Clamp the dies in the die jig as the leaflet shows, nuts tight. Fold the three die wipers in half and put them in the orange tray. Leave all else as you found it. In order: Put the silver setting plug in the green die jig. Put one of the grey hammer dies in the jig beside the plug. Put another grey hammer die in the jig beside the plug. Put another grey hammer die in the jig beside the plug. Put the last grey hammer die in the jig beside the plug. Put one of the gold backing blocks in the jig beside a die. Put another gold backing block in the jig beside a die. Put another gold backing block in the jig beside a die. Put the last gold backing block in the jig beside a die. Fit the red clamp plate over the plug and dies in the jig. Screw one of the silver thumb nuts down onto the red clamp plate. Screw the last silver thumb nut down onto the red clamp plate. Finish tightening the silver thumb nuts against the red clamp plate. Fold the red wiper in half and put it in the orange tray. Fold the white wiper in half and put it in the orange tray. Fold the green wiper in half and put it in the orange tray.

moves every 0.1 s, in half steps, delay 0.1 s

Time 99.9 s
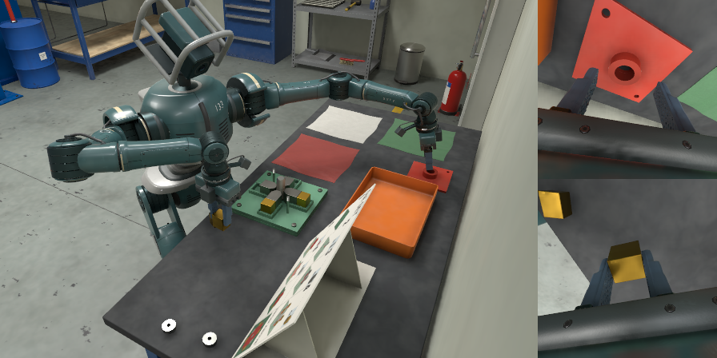C536 R470675450500600500579500439036e399616430 L636691532525597494525500597069e562642582

R558490579500498500500e579480522
R558488579e579482528
R558488579500498500500e579482532
R558490579501498498500e578484536
R558490579501498498500e575486540
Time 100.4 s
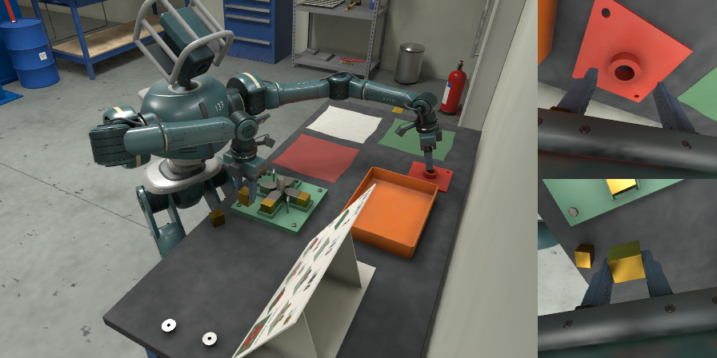C536 R486673471500600500580500440036e420611437 L636691532525597494525500597069e562642582

R558492579e575490547
R560492580500498500500e574492551
R558492579e572496554
R558492579500498497500e567498558
R556494578500498497500e563500563
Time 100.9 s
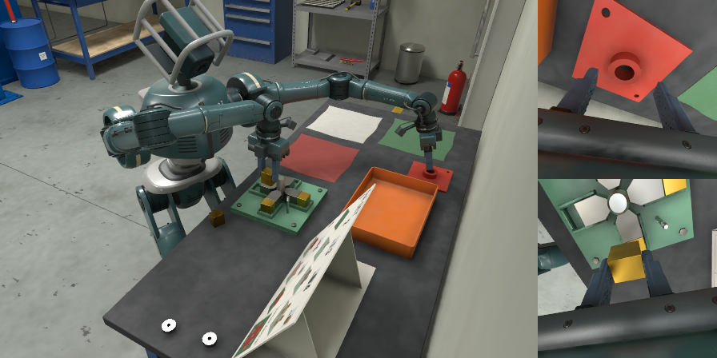C536 R500671490499600500581500441036e436610448 L636691532525597494525500597069e562642582

R552496570e557502561
R545496559e547504553
R535498547e534506541
R523498533e523504530
R512498517500498500500e511502516
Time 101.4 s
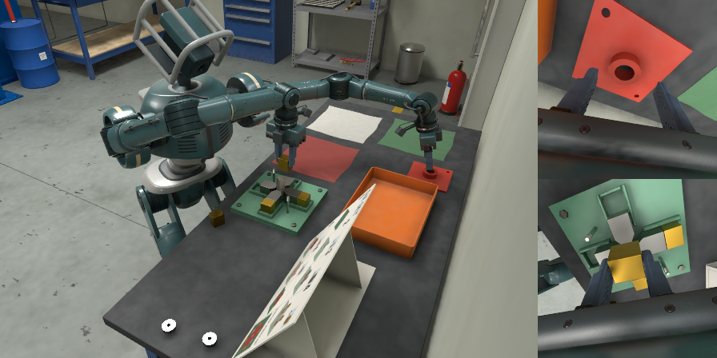C536 R512671506500600500581500442036e450611462 L636691532525597494525500597069e562642582

Re504500505
hold
hold
L500500497
L500500490500502500500 B500500503
L498500476500504500500 B500500508
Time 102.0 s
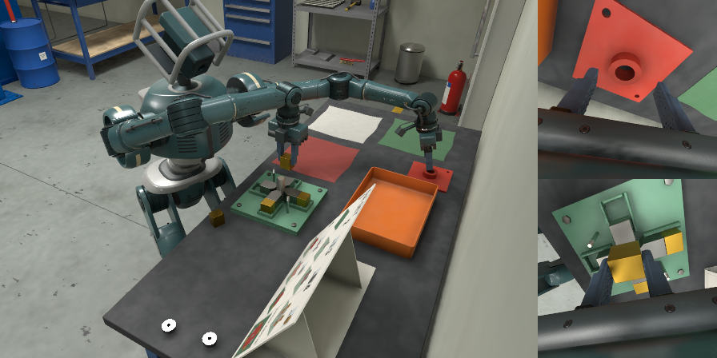C536 R513671507500600500582500443036e452611465 L636691532525597494525500597069e562642582

L498500463500504500500 B500500513
L497498455500506500500 B500500516
L496498449500508500500 B500500518
L497500450500508500500 B500500518
L498500453500506500500 B500500517
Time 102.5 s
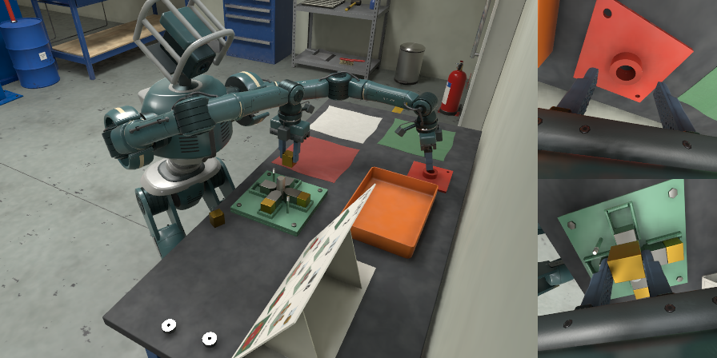C536 R515671511500600500585500447036e455611465 L636691532525597494525500597069e562642581

L499500464500504500500 B500500513
L499500479 B500500508
L499500492500502500500
hold
hold
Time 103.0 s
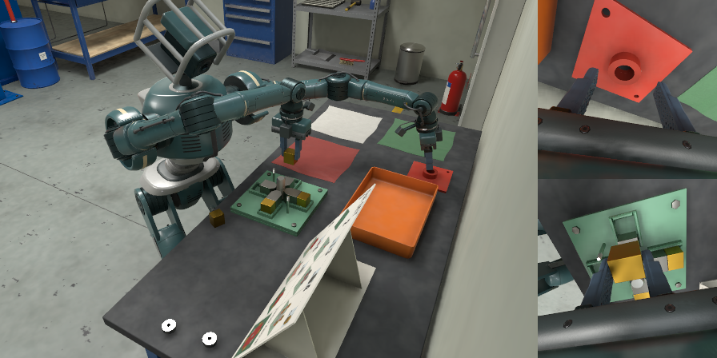C536 R516671514500600500586500450036e458611466 L636691532525597494525500597069e561642580

hold
R506520512 L500500500
R512544524
R512560524
R508560513
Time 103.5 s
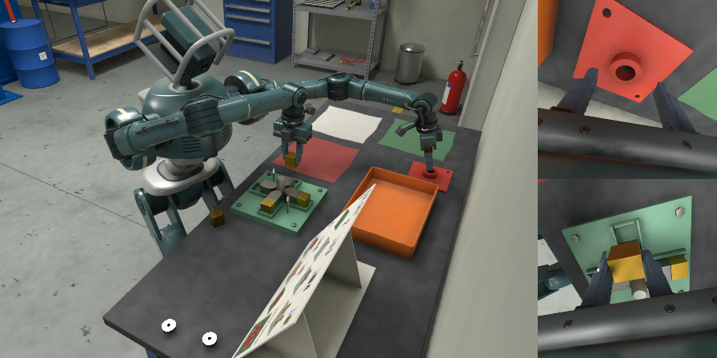C536 R518679518500600500586500450036e462615469 L636691532525597494525500597069e561642580

R502562507
R500558503500498500500
R500536500
hold
R500498500
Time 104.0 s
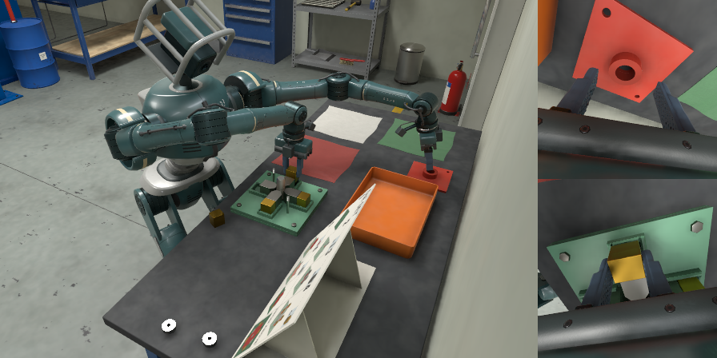C536 R518691518500600500587500450036e464620469 L636691532525597494525500597069e561642580

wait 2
R500498497
R496498495503500500500
R496500492
R496502492
R498504496
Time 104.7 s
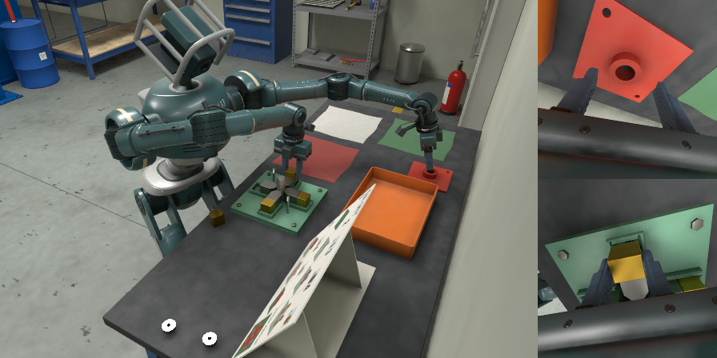C536 R518691517500600501587501450036e464620468 L636691532525597494525500597069e561642580

R500504500
R500506500
R500506500
R500508500
R500508500
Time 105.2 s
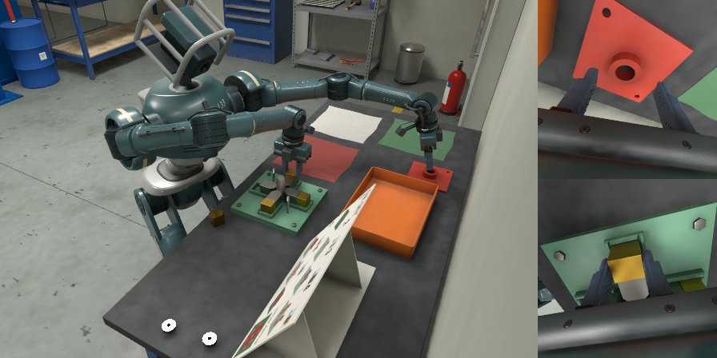C536 R518693517500600501587501450036e464621467 L636691532525597494525500597069e561642580

R500506500
R500504500
R497504500
R499506502
R500506500
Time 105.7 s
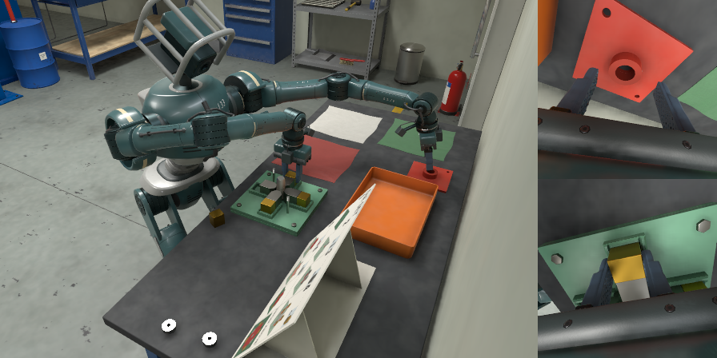C536 R518695517500600501587500450036e464622467 L636691532525597494525500597069e561642580

R500504500
R500506500
R500508500
R500498500
hold
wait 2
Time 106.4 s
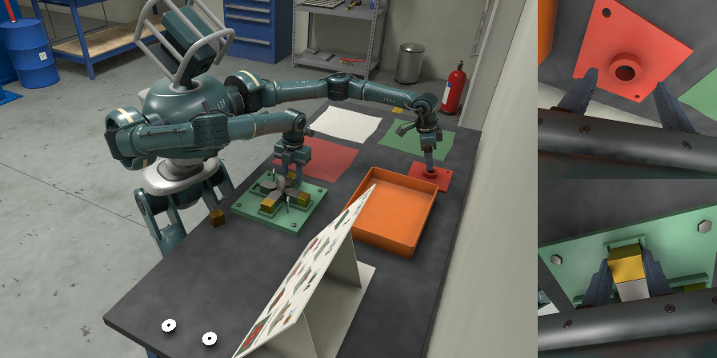C536 R518696517500600501587501450036e464623467 L636692532525597494525500597069e561642580

hold
hold
R500500500500500500515
hold
hold
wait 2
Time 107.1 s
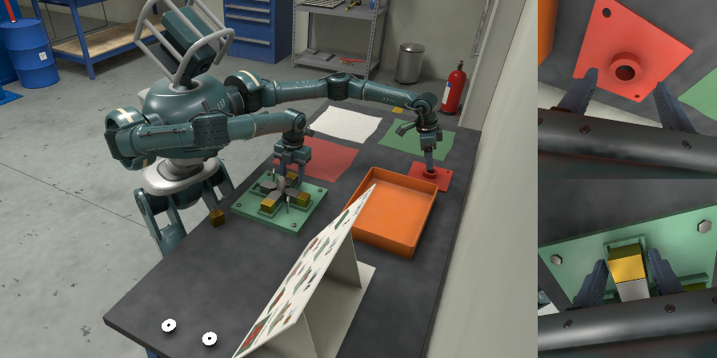C536 R518696517500600501587501450051e464623467 L636691532525597494525500597069e561642580

hold
R500480500498500499505
R500458500
R497432500
R492418494500496500500
R472426474500486500500
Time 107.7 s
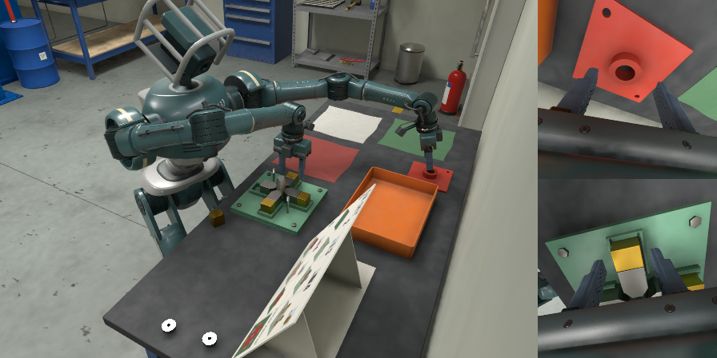C536 R517685517501600500587500450056e462617467 L636691532525597494525500597069e561642580

R448450453499474502500
R435472443499468502500
R434486445499466502500
R433496449500466500500
R433502452499466502500
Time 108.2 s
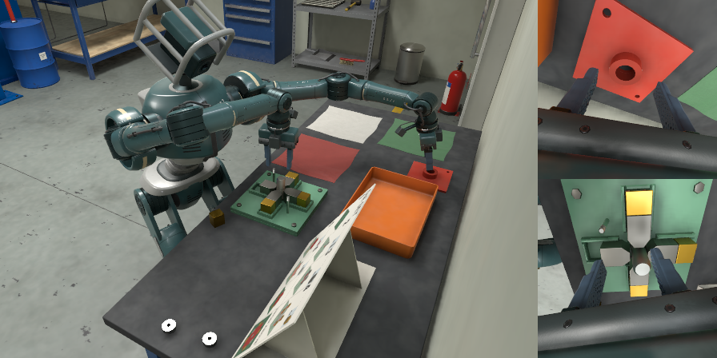C536 R503675505501600499596499474056e448612451 L636691532525597494525500597069e561642580

R435502453500466503500
R438504456500466503500e445502451
R437504457499468502500e442502454
R437506460499468502500
R437506460499466502500
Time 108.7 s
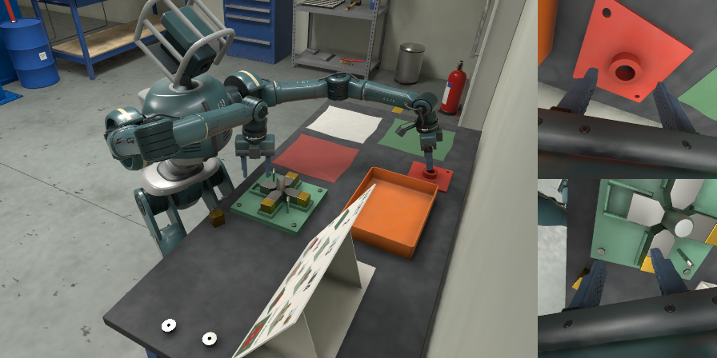C536 R488676494501600499600499501056e437613440 L636691532525597494525500597069e561642580

R440508460500466503500
R442510461502466501500
R442512464500466500500
R442518464499466502500
R447524465499468502500
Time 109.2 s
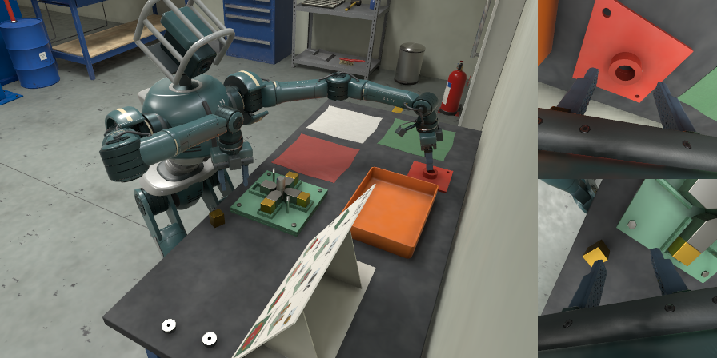C536 R472678484501600500595499532056e420619429 L636691532525597494525500597069e561642580

R456540469499474502500e450528477
R467552475500478500500e462528484
R476548485499484502500e478528486
R484536491499490502500e487522490
R494520495
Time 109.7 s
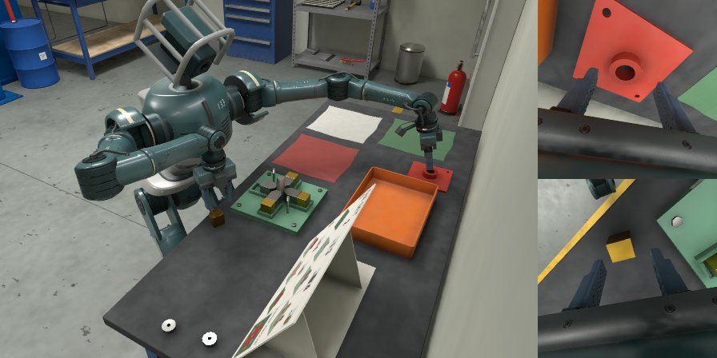C536 R461689477500600499585500553056e408627423 L636691532525597494525500597069e561642580

R498506499500498500500
hold
hold
R500506497
R498516496
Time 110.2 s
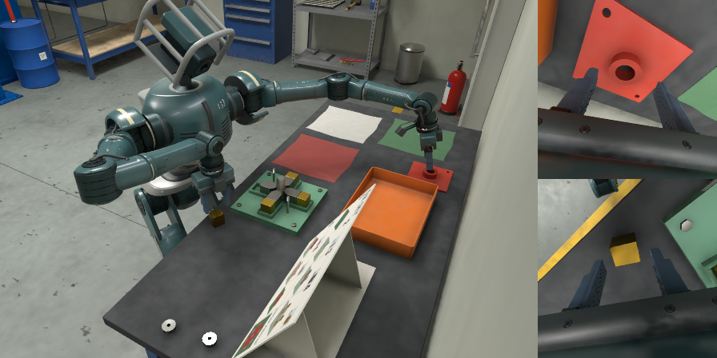C536 R460691476500600499584500555056e408628423 L636691532525597494525500597069e561642580

R498526496502500501500
R497532498
R498532499
R500526500
R500520500
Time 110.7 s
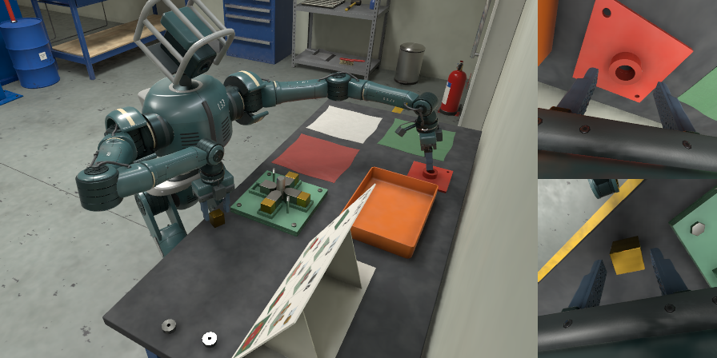C536 R460698476500600500584500555056e408632422 L636691532525597494525500597069e561642580

R500514500
R500508500
hold
hold
hold
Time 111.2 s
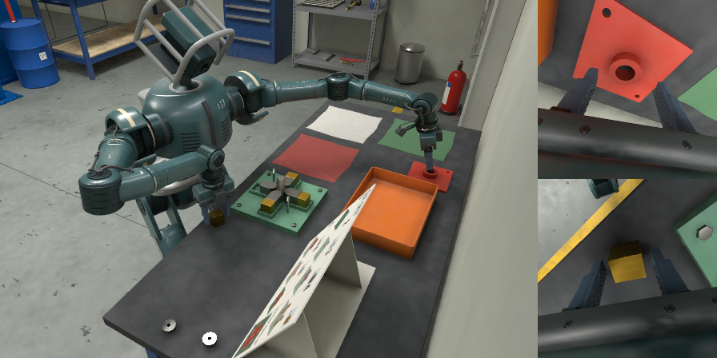C536 R460701476500600500584500555056e409634422 L636691532525597494525500597069e561642580

R500500500500500500460
R500500500500500500460
R500500500500500500460
R500500500500500500460
hold
hold
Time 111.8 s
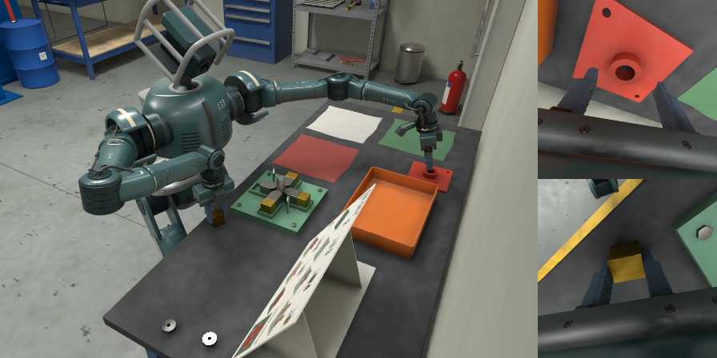C536 R460701476500600500584500555036e409634422 L636691532525597494525500597069e561642580

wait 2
R500484500
R500466500500498500500
R505444504
R512432511500494500500e506458509
R525440527500486500500e534462515
R539458542500480500500e559470522
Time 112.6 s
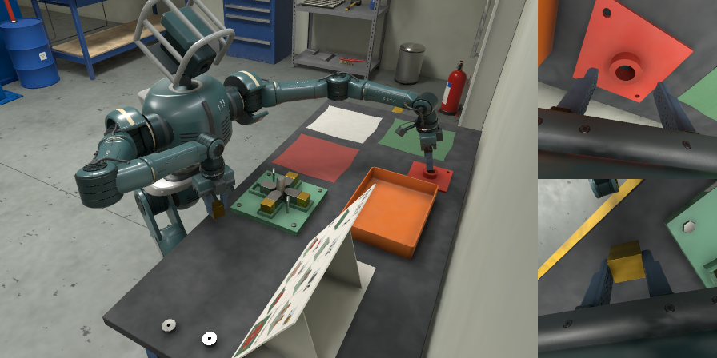C536 R461689477500600500582500557036e411626424 L636691532525597494525500597069e561641580

R547476553500476500500e575482524
R551484556500476497500e577486531
R549490557501476498500e575488534
R549492557500476500500
R548494559500478500500
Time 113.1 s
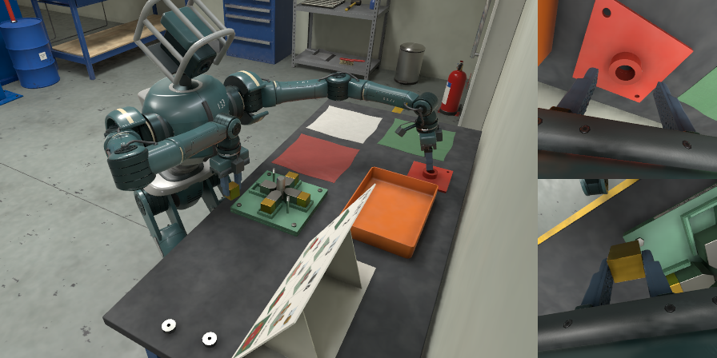C536 R474684491500600500568500574036e431623432 L636691532525597494525499597069e561642580

R547498561500478500500
R545502559501480498500
R544506558501482498500
R535514549500486500500
R527522538498490499500
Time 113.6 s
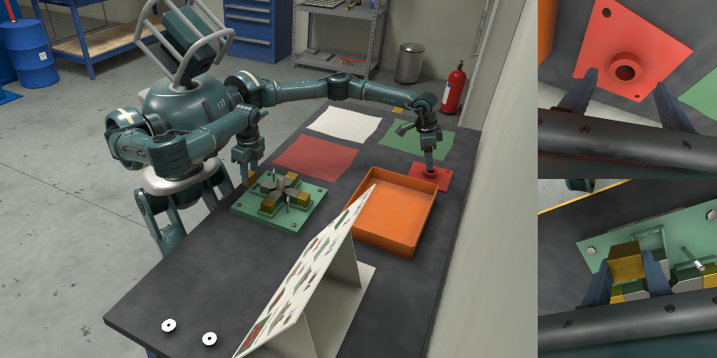C536 R486685506500600500553500585036e448624444 L636691532525597494525499597069e561642580

R516526522500494497500
R506522509
R499512502
R498504499
hold
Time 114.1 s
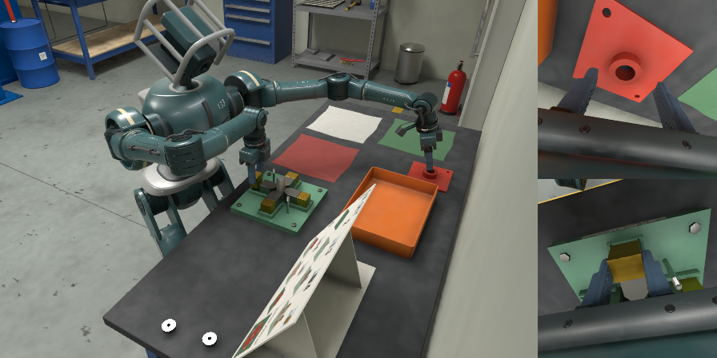C536 R489690510501600500550500587036e451626446 L636691532525597494525500597069e561642580

R500498500
hold
R504498498500498503500
R508498496
R509502494500500503500
R508504496
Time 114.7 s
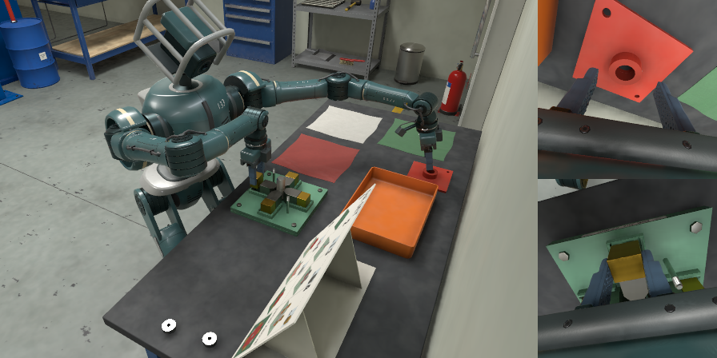C536 R490691510500600500549500587036e451627446 L636691532525597494525500597069e561642580

R508506496
R504504498
R501504498
R500506500
R500508500
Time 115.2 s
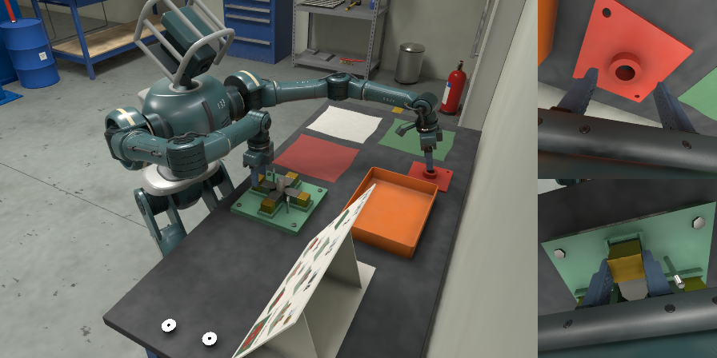C536 R491692509499600500549500587036e452628446 L636691532525597494525500597069e561642580

R500508500
R500506500
R500506500
R500506500
R500504500
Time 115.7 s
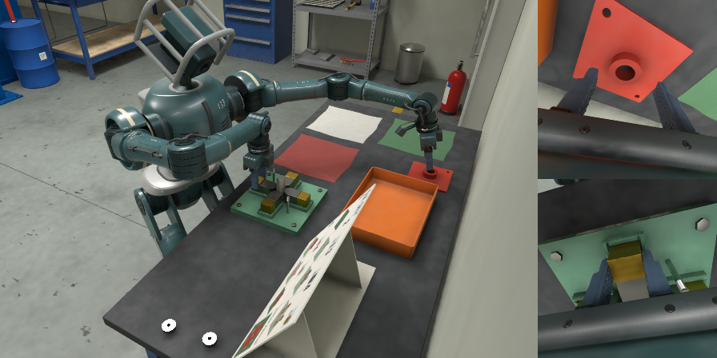C536 R491695509499600500549500587036e452629446 L636691532525597494525500597069e561642580

R500504500
R500504500
R500506500
R500510500
R500498500
hold
